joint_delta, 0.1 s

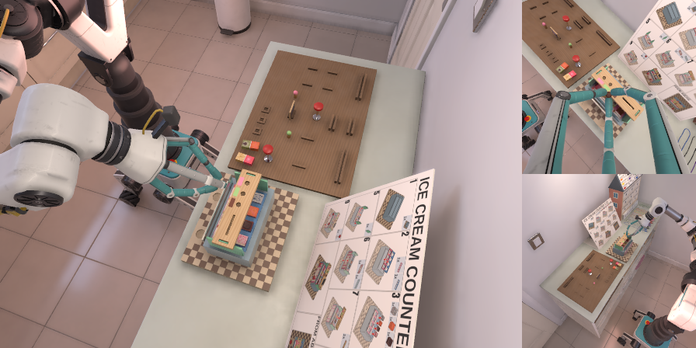R joints 57 75 -28 104 -86 83 -89, 566 -321 1060, 46 34 -82, 43 -89 -12, 9, tips 0 -11 199, 9 5 199, -10 5 199. Torso joints 296. Base. Camera 776 -541 1615, -22 43 -88, 92 40 -4

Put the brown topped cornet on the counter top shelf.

R450519519491528429333491t500505498i493496498m507495497
